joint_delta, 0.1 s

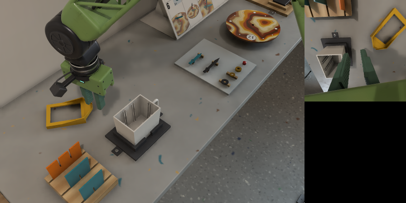R joints -12 27 111 -3 42 -88, 746 132 126, 1 -4 -100, 98 22 0, 26. Torso joints 565. Camera 299 427 743, 42 -49 -76, -75 -66 0

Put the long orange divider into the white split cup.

R490499505631495448499
